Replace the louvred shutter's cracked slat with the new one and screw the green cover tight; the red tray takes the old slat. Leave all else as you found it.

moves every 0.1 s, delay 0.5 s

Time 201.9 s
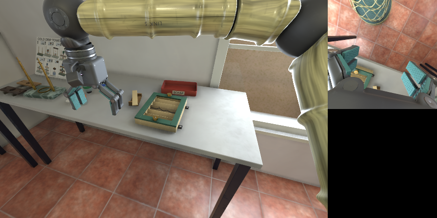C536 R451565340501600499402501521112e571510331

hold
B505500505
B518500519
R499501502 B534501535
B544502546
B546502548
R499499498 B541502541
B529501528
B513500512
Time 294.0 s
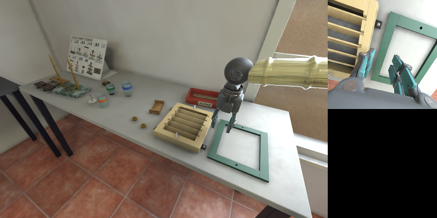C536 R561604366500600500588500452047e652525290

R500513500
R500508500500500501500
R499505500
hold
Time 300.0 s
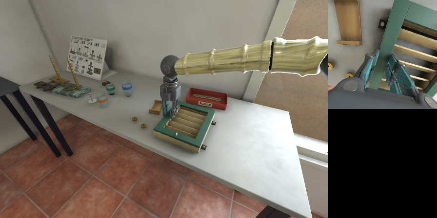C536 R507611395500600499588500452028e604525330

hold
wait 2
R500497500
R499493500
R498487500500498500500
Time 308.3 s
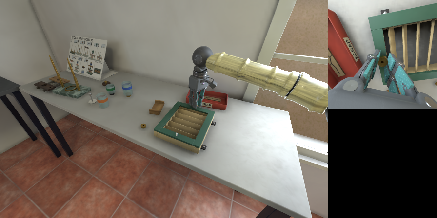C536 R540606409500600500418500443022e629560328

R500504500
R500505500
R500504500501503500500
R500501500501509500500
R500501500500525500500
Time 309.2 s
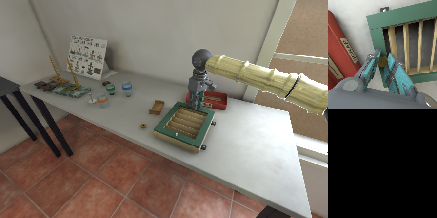C536 R540609409500600500416500446022e629561328

R500500500500550501500e501497499
R500500500500551501500
R500500500500551501500
R500500500500550501500
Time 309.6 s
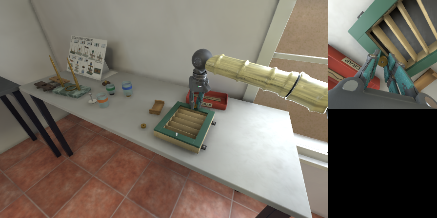C536 R540608409500600500400500503022e629559328

R500500500500550501500e500495499
R500500500500550500500
R501500500500550500500
R501500500500551501500
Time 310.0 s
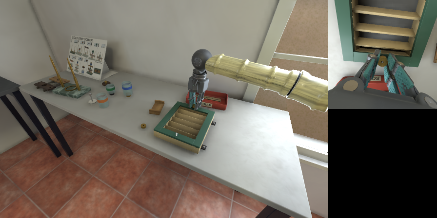C536 R540609409500600500429500571022e628557328

R501500500500551501500e500496499
R501500500500550500500
R501500500500550500500
R501500500500551500500
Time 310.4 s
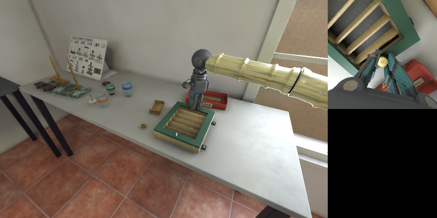C536 R540609409500600500497500600022e628554327

R501500500500551500500
R501500500500551500500e499494499
R501500500500552500500
R501499500500552501500
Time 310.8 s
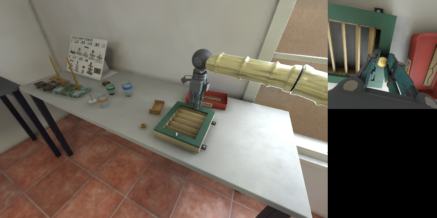C536 R540608409500600500573500568021e628550326

R501499500500553501500
R501499500500553500500
R501499500500553500500e498490498
R501499500500553501500
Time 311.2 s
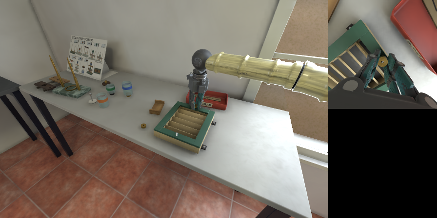C536 R540609409500600500600500498021e627547326

R501499500500553501500
R501499500500553500500
R501499500500553500500e496487497
R501499500500550500500
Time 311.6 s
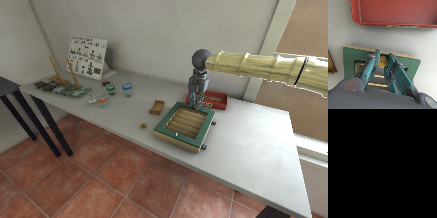C536 R540609409500600500575500434022e626542325

R501499500500540500500
R501499500500528500500
R501499500500514500500
hold
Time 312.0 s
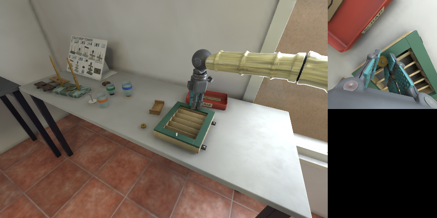C536 R541609409500600500506500400021e625538324

hold
R501499500500500500517
hold
hold
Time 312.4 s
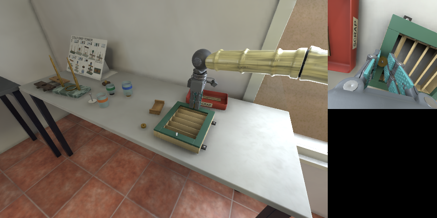C536 R541608409500600500454500411021e623533323

hold
R499500500500496500500
R500500500500487500500e502507502
R500500500500475500500
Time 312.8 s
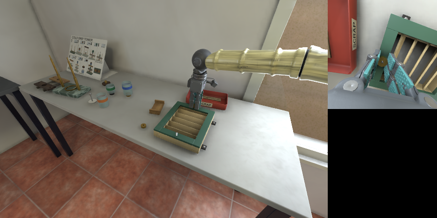C536 R541608409500600500453500412036e623532323

R500500500500461500500
R499500500500452499500
R499499499500449499500e504514503
R499500499500448500500
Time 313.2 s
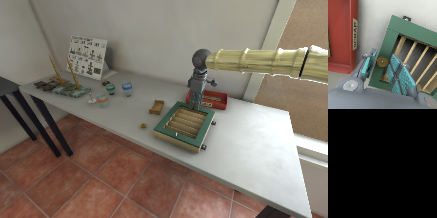C536 R541608409500600500457500410039e623533323

R500500500500448500500
R500500500500448500500
R500500500500448499500e503512502
R500500500501448499500
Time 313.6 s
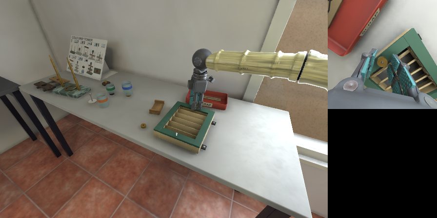C536 R541608410500600500516500401039e625537324

R499501500500448500500
R499499500500448500500
R499500500500448500500e502511502
R500500500500448500500
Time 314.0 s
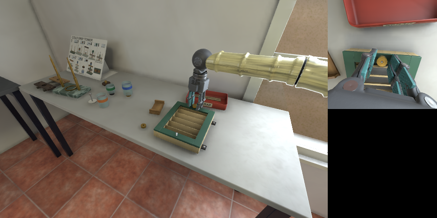C536 R541608409500600500587500450039e627544325

R500500500500448499500
R499499500501448499500e501509502
R498500499500448500500
R500501500500448500500
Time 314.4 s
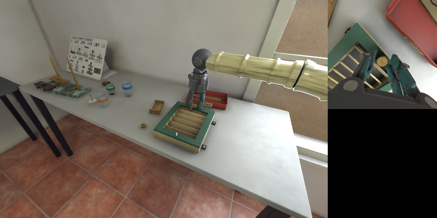C536 R541608409500600500599500516039e627546326

R500500500500448499500
R499499499500448499500e500509502
R499500500500448500500
R500501500500448500500
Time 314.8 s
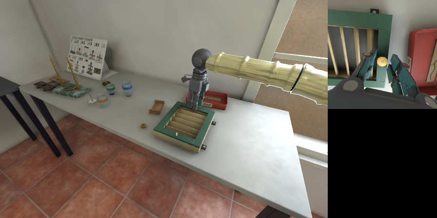C536 R540608409500600500559500581039e628551326

R500500500500448499500
R499499500500448499500e500508502
R499500500500448500500
R500501500500448500500
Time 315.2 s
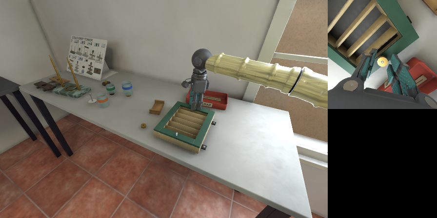C536 R540608409500600500475500597039e629555327

R499499500500448499500
R498499500500451499500e500508501
R499500500500461500500
R501501500500474500500
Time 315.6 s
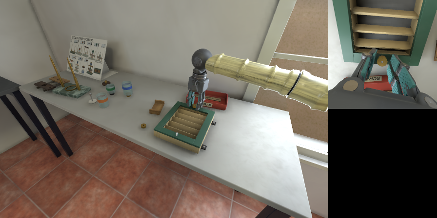C536 R540609409500600500419500559039e629557328

R500499500500487500500
hold
hold
R500500500500500500474
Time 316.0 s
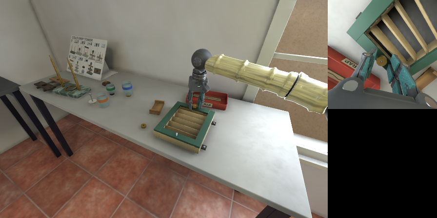C536 R540609409500600500401500483039e629561328

hold
hold
hold
R499500499500501500500
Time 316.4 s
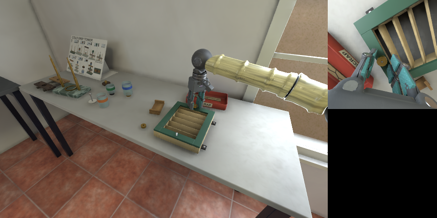C536 R540608409500600500404500472039e629561328

R499500499500508500500
R499500499500519500500
R499500499500532500500
R499500499500544500500
